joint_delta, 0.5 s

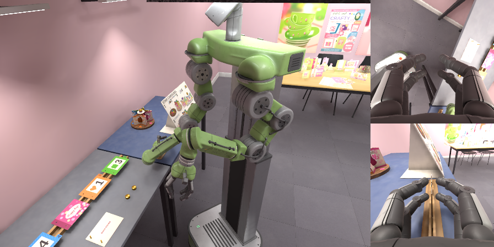R joints 11 -11 35 38 51 158 -29, 210 -421 57, -73 -66 -18, -67 74 0, 13, tips 18 -14 146, 18 15 147, -18 14 147, -18 -15 147. L joints -4 -53 78 98 129 132 -73, 408 187 247, 33 2 -94, 84 -46 28, 24, tips 19 20 147, 18 -20 146, -18 -20 146, -18 20 146. Torso joints 837. Base. Camera 625 756 952, -36 -77 -53, -89 45 -4

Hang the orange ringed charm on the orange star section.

R513514464515526463533501i500500500m500500500r500500500 L500500500500500500500501t500500500i500500500m500500500r500500500 B500500500
